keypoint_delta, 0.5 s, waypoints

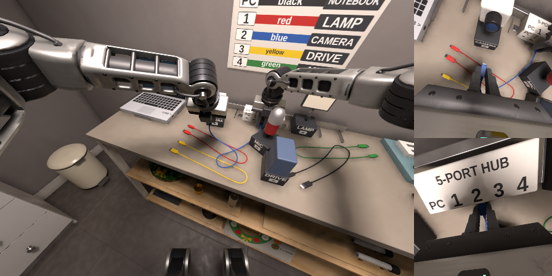R 241 393 473, 4 99 11, 93 0 -37, 15. L 14 301 386, 12 86 49, 97 0 -23, 11. Base. Head 0 46. Camera 421, 0 72 70, 100 0 0

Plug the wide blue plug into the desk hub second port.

R504500510514500495487500506 L500500500489500503511500498 B500500500 E499500
